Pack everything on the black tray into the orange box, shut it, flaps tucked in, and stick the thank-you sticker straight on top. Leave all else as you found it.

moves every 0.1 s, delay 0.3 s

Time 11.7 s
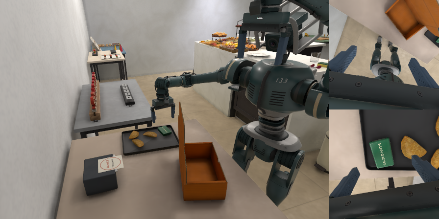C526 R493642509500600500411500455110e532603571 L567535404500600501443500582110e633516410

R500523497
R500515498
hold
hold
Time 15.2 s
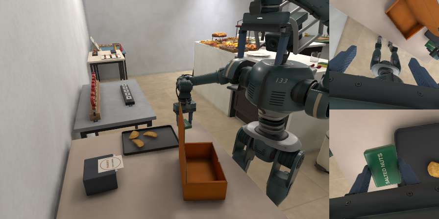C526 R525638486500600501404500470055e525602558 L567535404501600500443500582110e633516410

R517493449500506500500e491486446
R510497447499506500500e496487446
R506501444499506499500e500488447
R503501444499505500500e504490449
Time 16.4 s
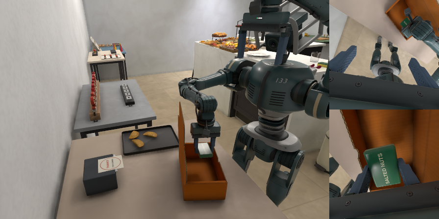C526 R535636421501600501400501495055e528589494 L567535404500600500443500582110e633516410

R498502487499501500500
hold
hold
hold
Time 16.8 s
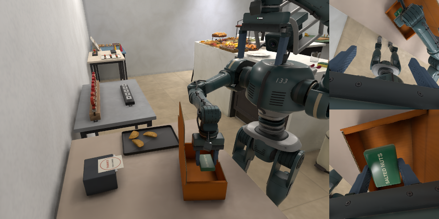C526 R535637408500600501400500499055e536588482 L567535404500600500443500582110e633516410

R499506499
R497513499
R495525499
R494533499
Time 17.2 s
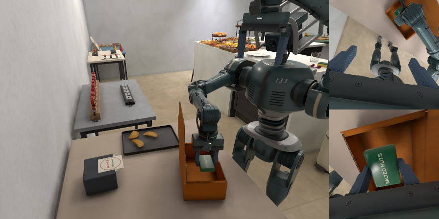C526 R534638408500600500400500499055e536589482 L567535404500600500443500582110e633516410

R494538499e503515500
R493536499500500501500
R495530499
R497523499
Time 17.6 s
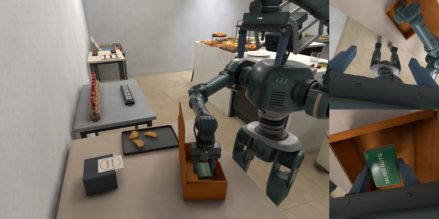C526 R532651407500600500400500499055e537595482 L567535404500600501443500582110e633516410

R499514500
R499507500500500500507
R500503500
hold
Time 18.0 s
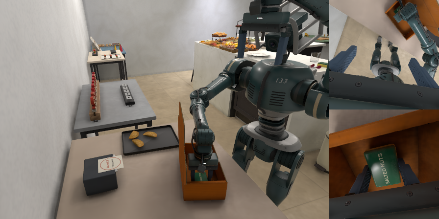C526 R531661407500600501400500499055e539599481 L567535404500600501443500582110e633516410

hold
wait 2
R500495501
R500489501
R501476500
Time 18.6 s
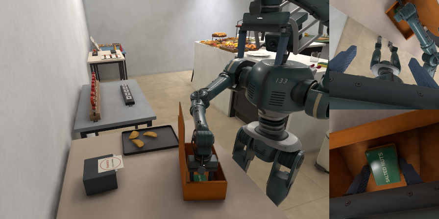C526 R531662407500600501400500499062e539599481 L567535404500600501443500582110e633516410

R503464500
R504453501
R505451504500499500500e493475503
R506459514500495500500e486478515
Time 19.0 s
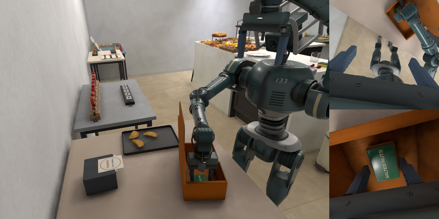C526 R531655407500600501400500499062e537595482 L567535404500600501443500582110e633516410

R507472528500491500500e479488525
R508487542501488500500
R508495550500485500500
R507500555500484499500
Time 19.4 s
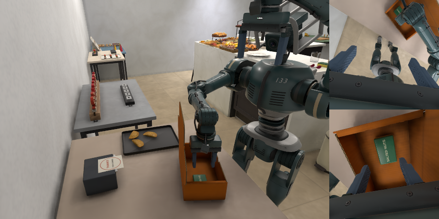C526 R533637411499600500400499494062e532588488 L567535404500600501443500582110e633516410

R505501556501484499500
R503502556501484499500
R501502556501484500500
R497502556501484500500
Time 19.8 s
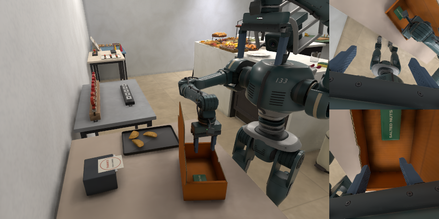C526 R537634432499600499403499474062e522590507 L567535404500600501443500582110e633516410

R494503556501484499504
R489504554501485499500e498500556
R484506552501485499500e502497557
R478507550501485500500
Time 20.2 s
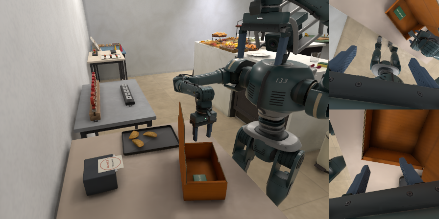C526 R537634455499600500412499453063e518591529 L567535404500600501443500582110e633516410

R474507547500486500500
R467507542500487500500
R462509538501487500500
R458511532501487500500
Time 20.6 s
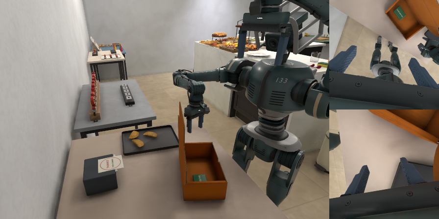C526 R530637476500600500424500435066e521591553 L567535404500600501443500582110e633516410

R454512528500486500500
R451512522500487500500
R449512517500487501500
R448513513500488501500
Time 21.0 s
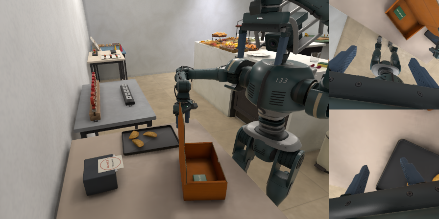C526 R514641492500600500437500422066e526590566 L567535404500600501443500582110e633516410

R448514510500488501500
R448514507500488501500
R451514504500489501500e491502479
R462511502500491501500
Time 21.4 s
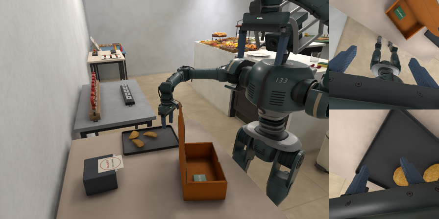C526 R493646500500600500452500412066e526591566 L567535404500600501443500582110e633516410

R474507500500494501500
R487503499
hold
hold
